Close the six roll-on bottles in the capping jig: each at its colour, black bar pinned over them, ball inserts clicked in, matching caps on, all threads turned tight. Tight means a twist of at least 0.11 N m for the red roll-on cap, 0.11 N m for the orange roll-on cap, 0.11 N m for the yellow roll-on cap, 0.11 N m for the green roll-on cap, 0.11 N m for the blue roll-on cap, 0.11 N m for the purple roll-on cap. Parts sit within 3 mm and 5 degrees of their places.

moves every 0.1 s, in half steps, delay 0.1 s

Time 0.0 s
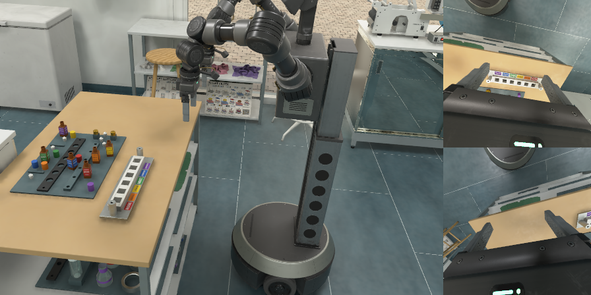C531 R491683692500600500485500401110e530578733 L478665576500600500485500401110e535584549

hold
R500494500 L500494500
R500482500e500482500 L500482500e500482500
R500464500e500464500 L500464500e500464500
R502450501e502452501 L502450501e502452501
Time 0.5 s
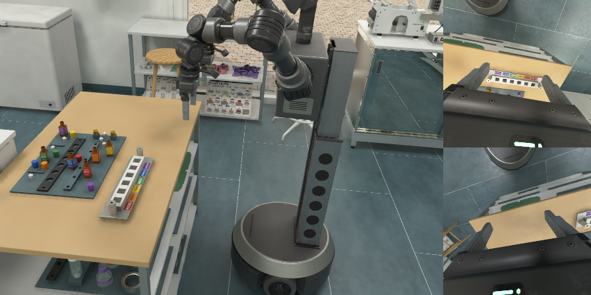C531 R490680692500600500485500401110e531577733 L478663576500600500485500401110e535583550

R502446501e504452500 L502446501e503452502
R502448501e504454500 L502448501e503454502
R500454500e502456501 L500454500e502456501
R500460500e498460499 L500460500e498458499
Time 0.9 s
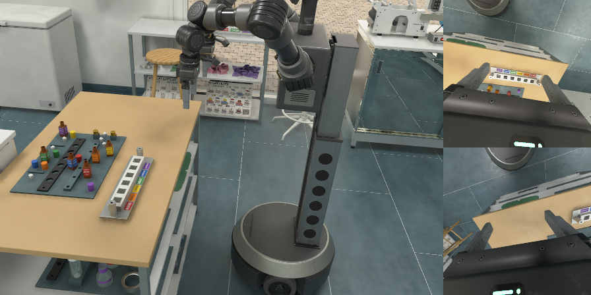C531 R491670692500600500485500401110e531567733 L479652576500600500485500401110e536573550

R500462500e497458498 L500460500e498458499
R500468500e494462499 L500468500e496462495
R500482500e494476499 L500482500e496476495
hold
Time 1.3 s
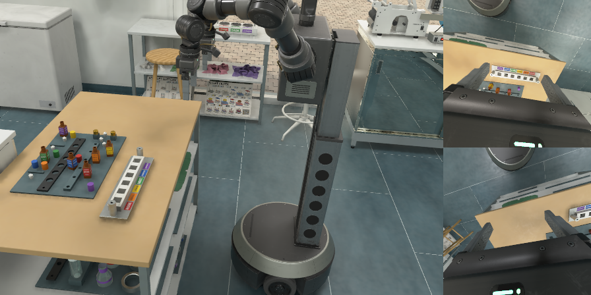C531 R491663692500600500485500401110e531559733 L478645576500600500485500401110e535564550

hold
hold
hold
hold
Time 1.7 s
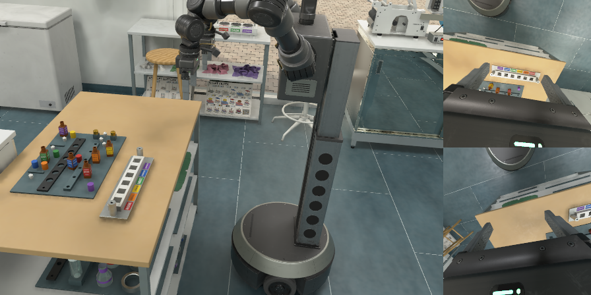C531 R490663692500600500485500401110e530558733 L478645576500600500485500401110e535563549

B500500502
B500500508
B500500518
B500500530
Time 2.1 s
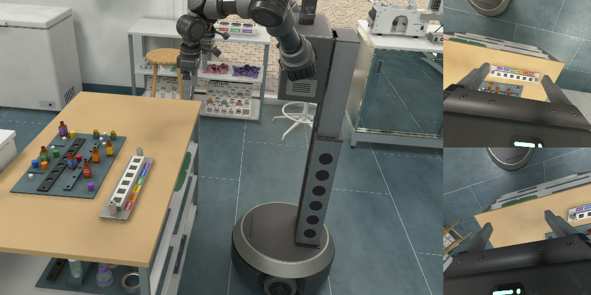C531 R490663691500600500487500401110e530558732 L480645575500600500487500401110e536563549

L502500497 B500500540
R500498496 B500500550
L504500498 B500500558
R501500498 L503498499 B500500566
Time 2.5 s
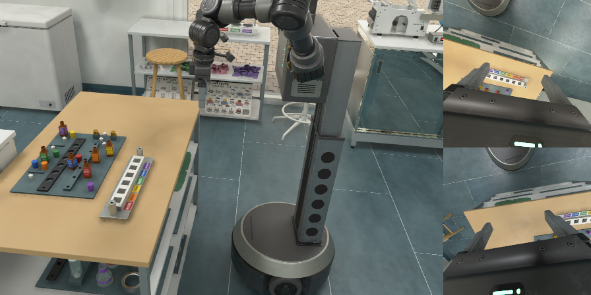C531 R488663676500600500499500400110e523558724 L492645560500600500499500400110e549563542

R503500499 B500500572
L503498499 B500500577
L503500499 B500500580
R501498498 B500500581
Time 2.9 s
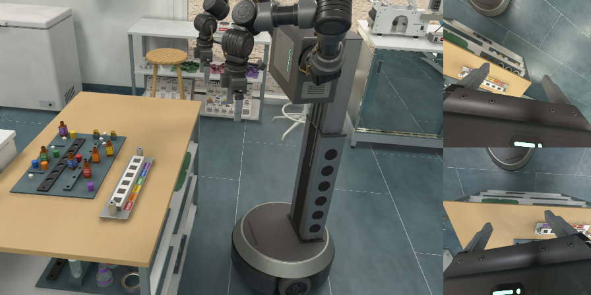C531 R489663652500600500521500402110e513558706 L519645539500600500521500402110e577563534

B500500581
B500500580
R501500503 B500500577
B500500573
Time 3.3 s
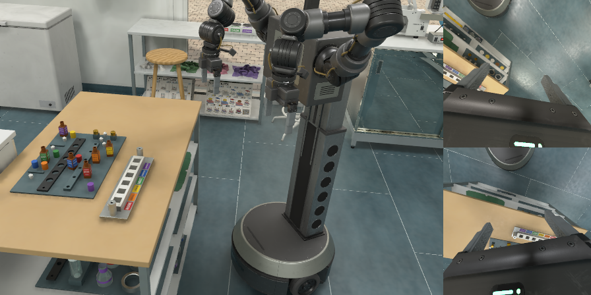C531 R496663625500600500543500410110e507558684 L552645522500600500543500410110e610564532

B500500567
B500500560
B500500550
R498500503 B500500541
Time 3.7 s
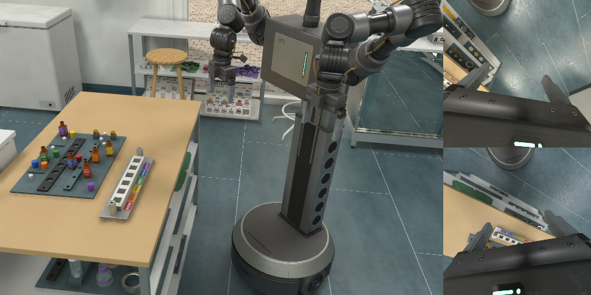C531 R507663606500600500559500420110e506558665 L580645515500600500559500420110e637564536

L496498502 B500500532
B500500521
B500500509
R496500502 L494500501
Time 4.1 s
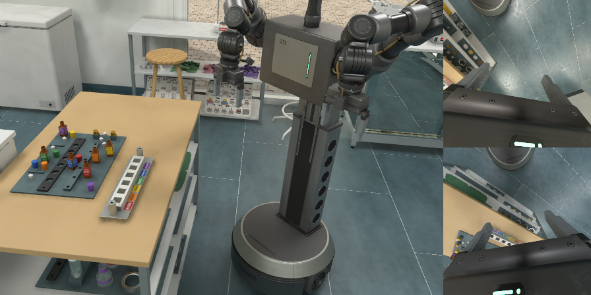C531 R512663598500600500566500425110e506558655 L593645514500600500566500425110e649563540

hold
hold
hold
hold
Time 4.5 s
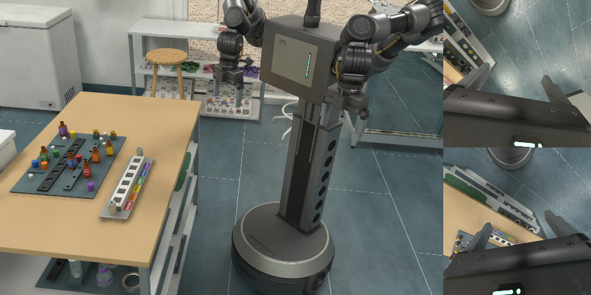C531 R511663599500600500566500425110e506558655 L592645514500600500566500425110e649563540

hold
B504500502
B512500507
B523500513
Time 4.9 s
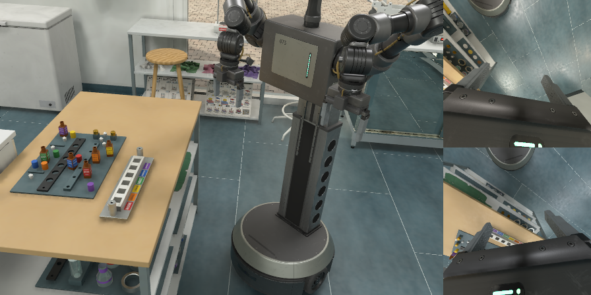C531 R511662598500600500566500425110e506558655 L593644514500600500566500425110e649563540

B534501519
B543501525
B551501529
L499502497 B558502532
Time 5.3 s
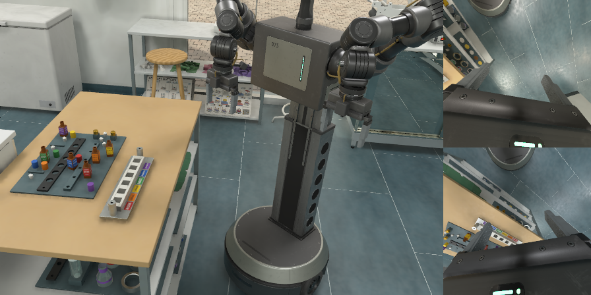C531 R504663582500600500571500429110e497558641 L590645503500600500571500429110e646563534

B562502536
R501500498 B566502537
L501500498 B569502538
B569503539
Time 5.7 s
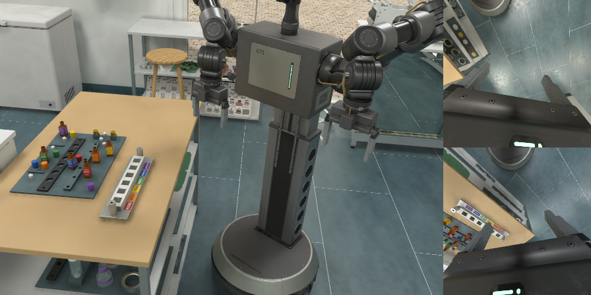C531 R495663553500600500578500437110e482558612 L589645484500600500578500437110e641563521

B569503539
B566502536
B561502532
B553502530
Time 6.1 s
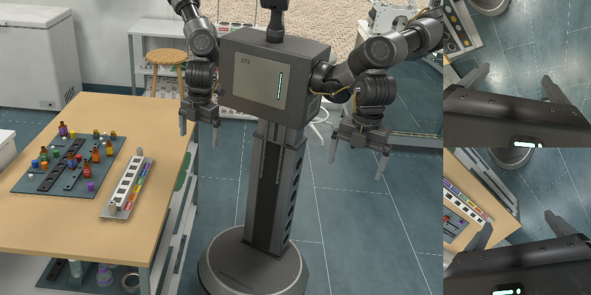C531 R488663521500600500584500446110e469558578 L589645463500600500584500446110e637563506

B546501526
B538501520
B528501516
R500498504 L500498504 B518501510
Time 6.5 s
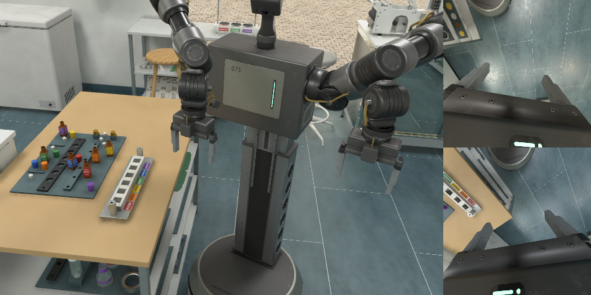C531 R486663501500600500588500453110e461558554 L591645450500600500588500453110e635563495

hold
hold
hold
hold
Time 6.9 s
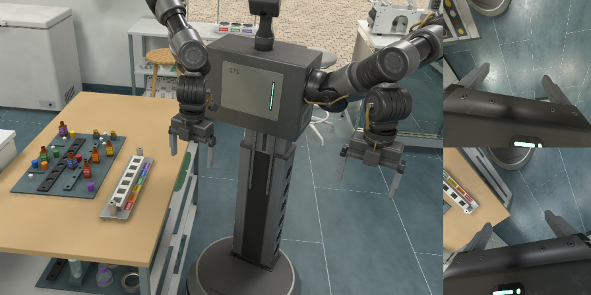C531 R485663498500600500588500453110e460558549 L590645448500600500588500453110e634563492

hold
hold
hold
hold
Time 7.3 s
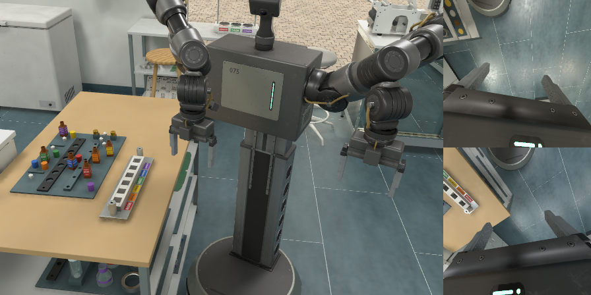C531 R485663498500600500589500453110e460558549 L591645448500600500588500453110e635563493

hold
hold
hold
R482516510500510500460 B500500500
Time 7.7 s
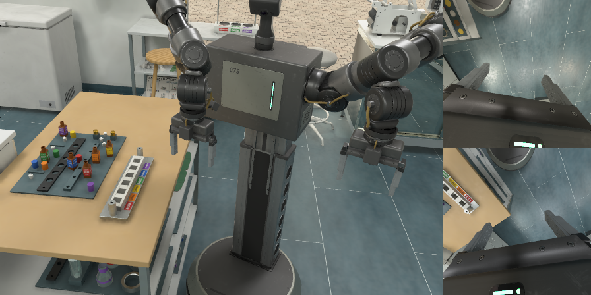C531 R485663498500600500589500454110e460558549 L591645448500600500589500453110e635563493

R462532524500522500460
R437548541500536500460e423526502
R417556555500550500460e380550504
R402558564500560500461e355568514
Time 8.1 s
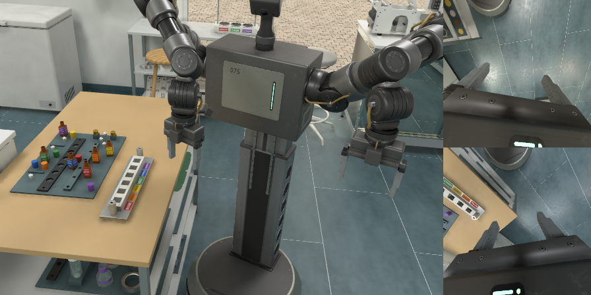C531 R477670504500600500578500438073e452560549 L591645448500600500589500453110e635563493

R396556566500566500500e356574529
R395552567500572500500e363578543
R396548570500578500500e376576557
R399544569502582501500e387574569
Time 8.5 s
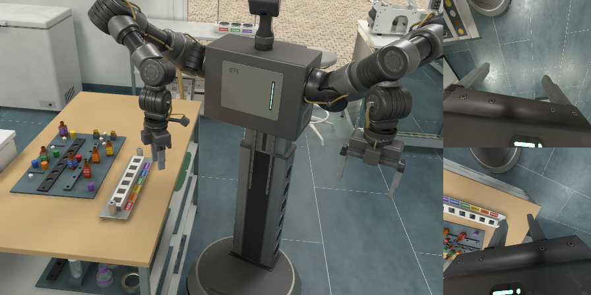C531 R455681517501600500540500408041e423575554 L590645448500600500588500453110e635563493

R396542570502584501500e400568579
R393540571500586500500e409570592
R391538571499590502500e418562602
R391534571502592501500e435552606
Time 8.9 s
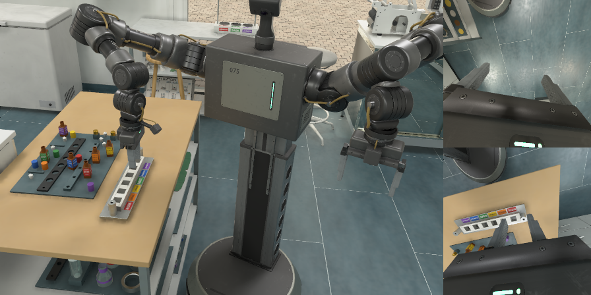C531 R434689531501600500481500402041e401590571 L591645448500600500589500453110e635563493

R392532572502594501500e450544608
R393530571500594500500e461542610
R393530571499594502500
R392528570501594503500
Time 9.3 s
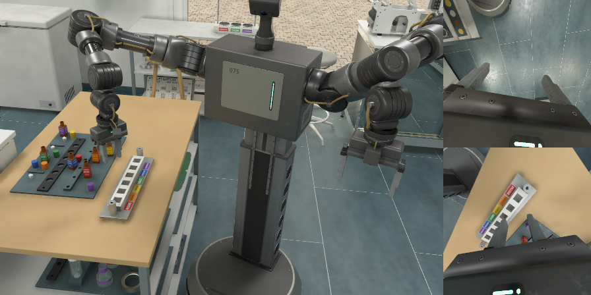C531 R412696546501600500424500435041e390600594 L591645448500600500588500453110e635564493

R391528571502594501500
R389526570500594500500
R390526573500594500500
R390524573501592503500
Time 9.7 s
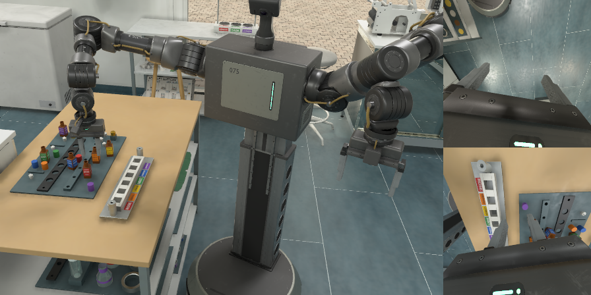C531 R390702561501600500400501496041e386610615 L591645448500600500589500453110e635563493

R391524571501590503500
R390524569501586503500
R389524570502584501500
R390522569502580501500
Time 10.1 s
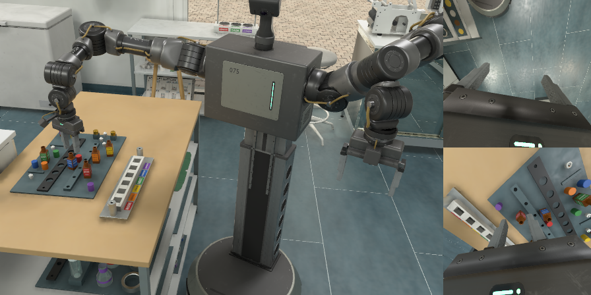C531 R367707576501600500417501556041e386618629 L591645448500600500589500453110e635563493

R390522569501576503500
R387524569501572503500
R390524569501566503500
R397526561501556503500e491522454
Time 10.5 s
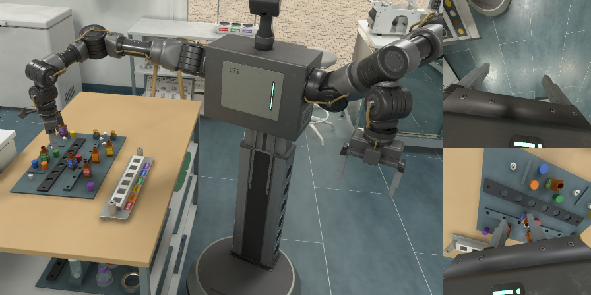C531 R345712591501600500458500591041e386622630 L591645448500600500589500453110e635563493

R410526551501546503500
R436526536499532502500
R458522519498520503500
R480514506
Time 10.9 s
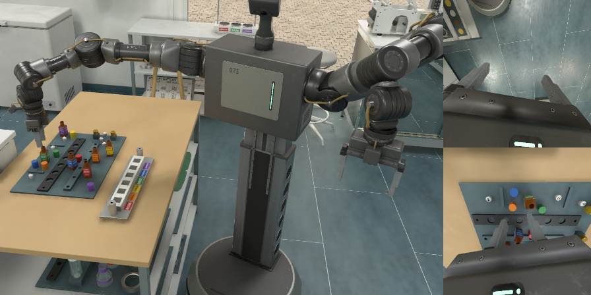C531 R330718601501600500487500599041e385627621 L590645448500600500589500453110e635563493

hold
hold
hold
hold
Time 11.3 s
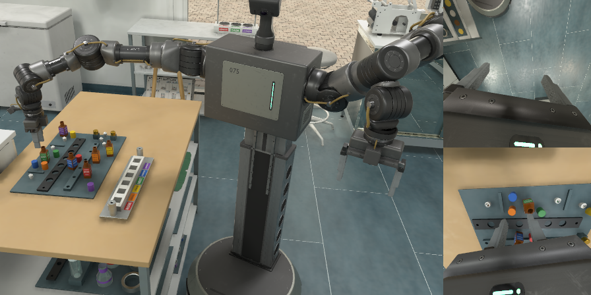C531 R328719601500600499489501599041e384628618 L591645448500600500589500453110e635563493

hold
hold
R497512517501504498500
R495524532501506498500
R494534541500506500500
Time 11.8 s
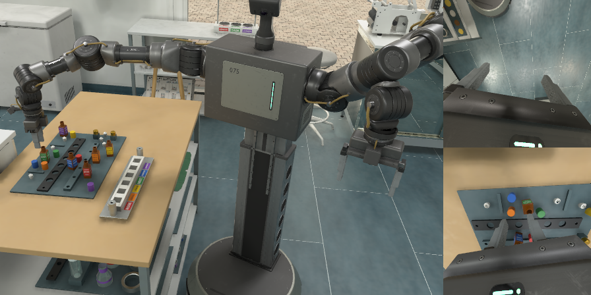C531 R328720603500600500490500600041e384629618 L591645448500600500589500453110e635563493

R494536536500506500500
R497546524
R500552507
R500552500
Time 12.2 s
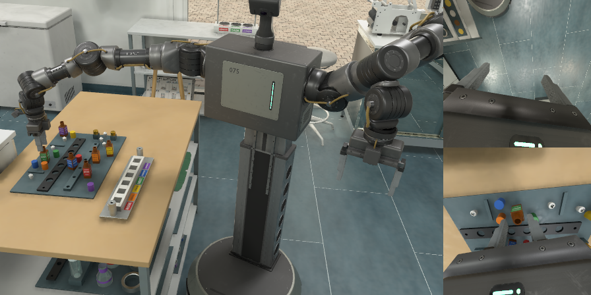C531 R327729609501600500494500600041e385634618 L591644448500600500589500453110e635563493

R499544497
R500526500
hold
hold
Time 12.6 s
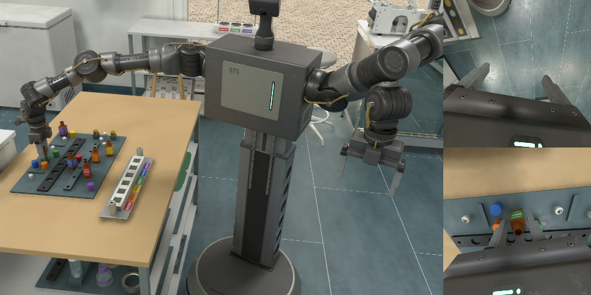C531 R327737609501600500493500600041e385640615 L591645448500600500589500453110e635563493

R502500501499500502477
hold
R500500500500500500500
hold
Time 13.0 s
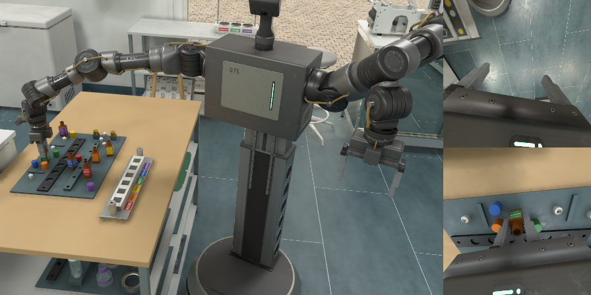C531 R327737609500600500494500600027e385640616 L591645448500600500589500453110e635563493

hold
hold
R500480500
R500460500
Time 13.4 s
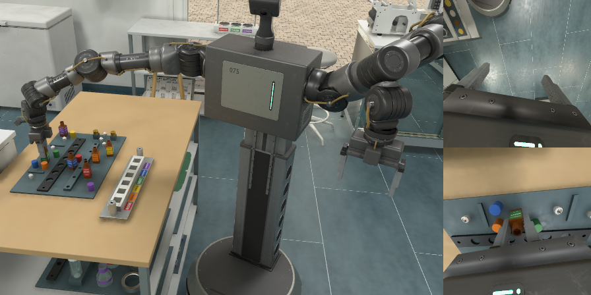C531 R327736609500600500493500600027e385640616 L591645448500600500589500453110e635563493

R500436500
R504420500
R520418494500502500500
R542430488
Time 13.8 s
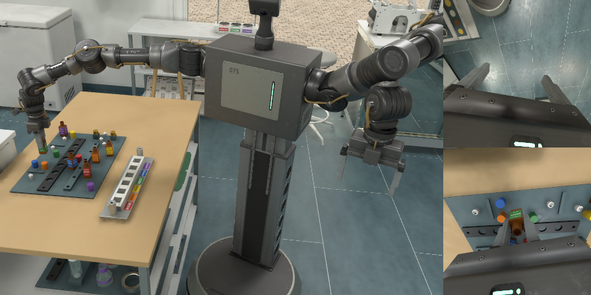C531 R327723609500600500494500600027e385633620 L591645448500600500589500453110e635563493

R577456477501504498500
R607480467501506498500
R625494461
R632502461498506499500
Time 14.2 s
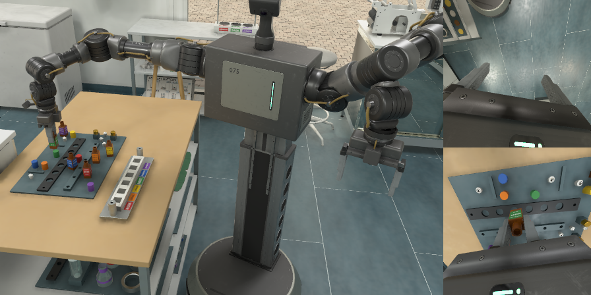C531 R344715604499600501497499600027e388627637 L591645448500600500589500453110e635563493

R633504459499508497500
R634506458499508497500
R634506458499508497500
R636508459499508497500
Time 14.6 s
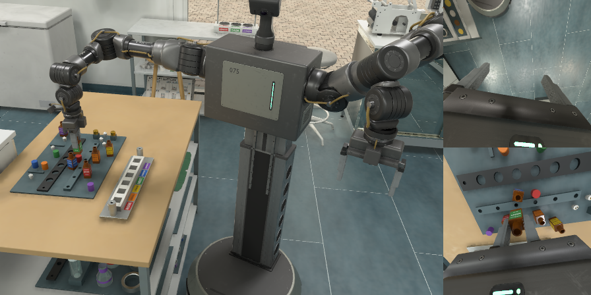C531 R370716595499600500501500600027e392629648 L591645448500600500589500453110e635563493

R635508461499508497500
R636508462500506496500
R636508459500506496500
R631512458499506497500
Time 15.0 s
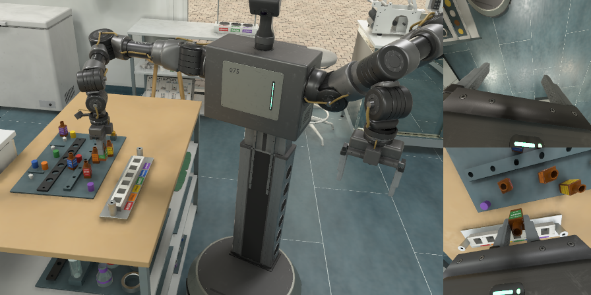C531 R397717588499600500506500600027e391629645 L591645448500600500589500453110e635563493

R615526465499506497500
R591542474
R556548485502504497500
R526546495e493514458
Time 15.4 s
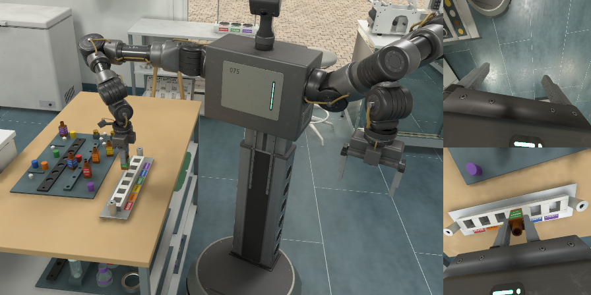C531 R418723581499600500509500600027e386630628 L591645448500600500589500453110e635563493

R509528501
hold
R503500499
hold
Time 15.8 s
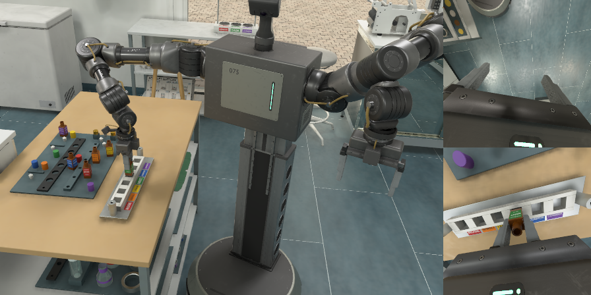C531 R419728581500600500510500599027e385632622 L590645448500600500588500453110e635564493

hold
hold
hold
hold
hold
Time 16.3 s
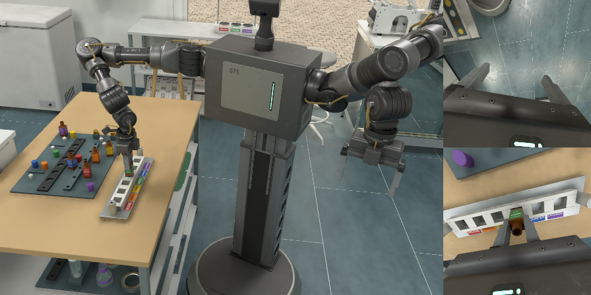C531 R420728580500600501510499599027e385632622 L591645448500600500589500453110e635564493

hold
R500502500
R499506502
R499512502
R499520502
